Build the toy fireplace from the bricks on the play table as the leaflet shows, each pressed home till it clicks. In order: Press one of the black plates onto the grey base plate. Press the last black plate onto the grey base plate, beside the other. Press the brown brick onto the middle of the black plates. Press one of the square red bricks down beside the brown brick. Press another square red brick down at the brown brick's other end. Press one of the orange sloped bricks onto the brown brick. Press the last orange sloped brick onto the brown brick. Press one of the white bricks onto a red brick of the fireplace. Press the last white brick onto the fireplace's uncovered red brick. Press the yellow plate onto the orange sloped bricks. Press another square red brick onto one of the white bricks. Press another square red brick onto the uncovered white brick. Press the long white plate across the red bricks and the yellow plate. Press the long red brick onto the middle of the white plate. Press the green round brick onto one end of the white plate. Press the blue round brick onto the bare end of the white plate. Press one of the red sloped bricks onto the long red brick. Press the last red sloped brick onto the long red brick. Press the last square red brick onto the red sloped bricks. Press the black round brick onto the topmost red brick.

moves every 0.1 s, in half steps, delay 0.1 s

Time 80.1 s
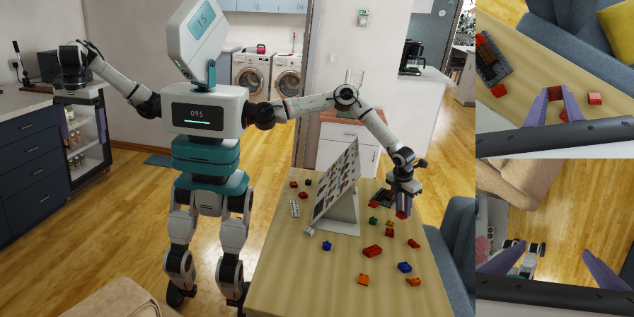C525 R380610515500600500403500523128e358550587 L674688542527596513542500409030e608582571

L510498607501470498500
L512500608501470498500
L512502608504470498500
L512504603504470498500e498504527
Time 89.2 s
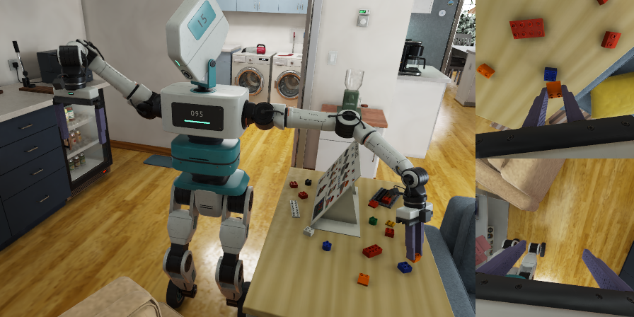C525 R380610515500600500403500523128e358550587 L656689477511596475584504554030e608599552

L517490576506466506500e505468534
L518492574506464506500
L518494574507464504500
L517496576506466501500
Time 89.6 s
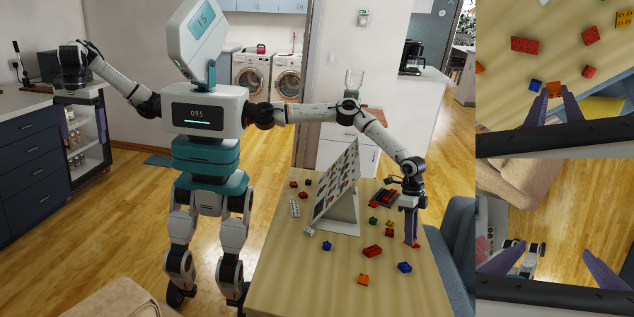C525 R380610515500600500403500523128e358550587 L660686496512598484563505577030e609589561

L517498576505466503500
L519498577505464503500
L520500575506464501500
L518500574506464501500
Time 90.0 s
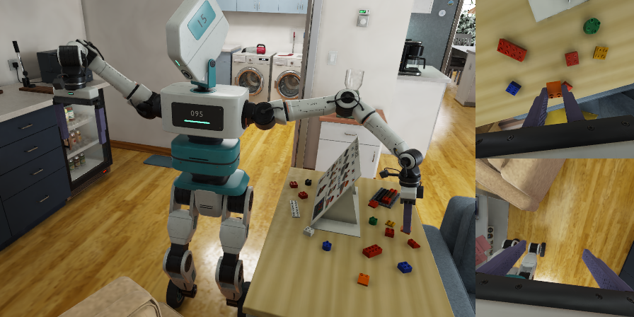C525 R380610515500600500403500523128e358550587 L664686513514599491540503592030e608583566

L517502576504464500500
L519502577505466499500
L517502576505466499500
L518504574505464499500
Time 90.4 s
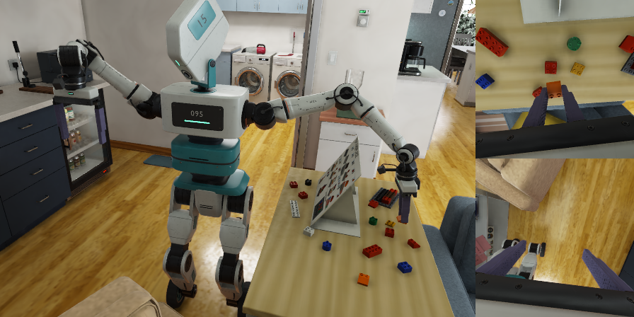C525 R380610515500600500403500523128e358550587 L668686527516599497517500599030e607580568

L518504574505464496500e499494513
L519502577505464496500
L517504576505464496500
L517504576503464495500
